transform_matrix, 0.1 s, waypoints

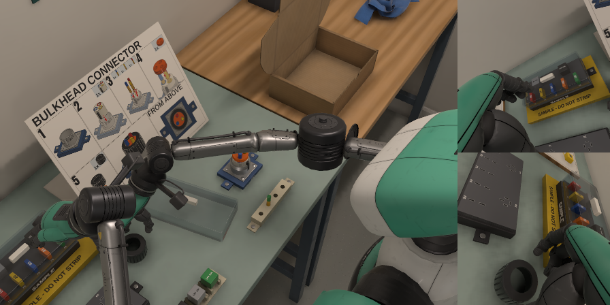R 572 189 59, -1 0 -100, 28 96 0, 48, tips 15 3 125, 15 90 126, 7 43 74, -10 40 66, -22 39 60. L 533 318 253, 0 1 -100, -96 -27 0, 96, tips 15 12 123, 21 -106 124, 4 -106 125, -13 -107 122, -28 -104 102. Camera 25 539 1079, 40 -51 -77, -78 -62 0
right matrix: -0.960 0.279 -0.010 0.572 0.279 0.960 -0.001 0.189 0.010 -0.004 -1.000 0.059; gripper: 0.048; thumb: 0.015 0.003 0.125; index: 0.015 0.090 0.126; middle: 0.007 0.043 0.074; ring: -0.010 0.040 0.066; little: -0.022 0.039 0.060
left matrix: 0.269 -0.963 -0.004 0.533 -0.963 -0.269 0.009 0.318 -0.010 0.002 -1.000 0.253; gripper: 0.096; thumb: 0.015 0.012 0.123; index: 0.021 -0.106 0.124; middle: 0.004 -0.106 0.125; ring: -0.013 -0.107 0.122; little: -0.028 -0.104 0.102

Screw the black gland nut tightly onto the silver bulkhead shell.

right matrix: -0.962 0.274 -0.012 0.571 0.274 0.962 0.000 0.189 0.012 -0.003 -1.000 0.046; gripper: 0.047; thumb: 0.015 0.004 0.125; index: 0.015 0.089 0.126; middle: 0.007 0.044 0.073; ring: -0.010 0.040 0.065; little: -0.021 0.039 0.059
left matrix: 0.266 -0.964 -0.002 0.533 -0.964 -0.266 0.005 0.319 -0.005 0.000 -1.000 0.253
